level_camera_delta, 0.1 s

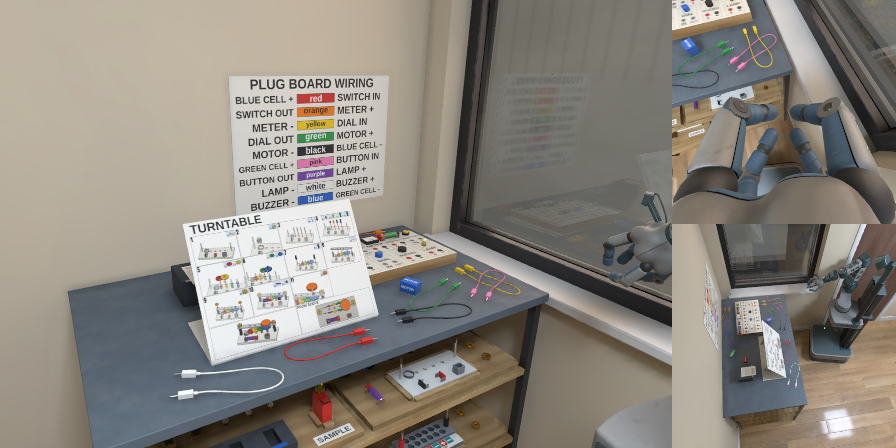R 621 421 956, -15 71 69, 80 50 -34, 30, tips 0 -24 158, 25 0 157, 0 25 157, -25 0 157. Base. Camera 610, 1 33 94, 100 -2 0

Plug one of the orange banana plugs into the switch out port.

R499500501500499500501t500500500i501500500m500501500r500500500 B546501523
